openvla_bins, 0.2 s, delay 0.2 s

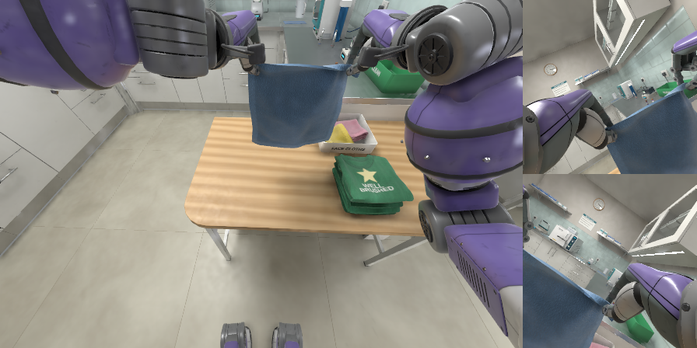R 191 -229 369, -2 6 100, 2 -100 6, 0, tips 16 39 124, 17 56 125, 7 45 62, -10 43 56. L -10 -228 369, 27 9 96, -14 99 -5, 0, tips 15 -40 123, 16 -58 125, 6 -45 63, -10 -44 56. Base. Head 0 52. Camera 1310, 0 -62 -78

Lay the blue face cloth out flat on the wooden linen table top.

119 121 137 128 125 127 0 128 128 128 128 128 128 128 128 128 128 128 128 119 122 137 128 127 127 0 128 128 128 128 128 128 128 128 128 128 128 128 128 128 128 128 128
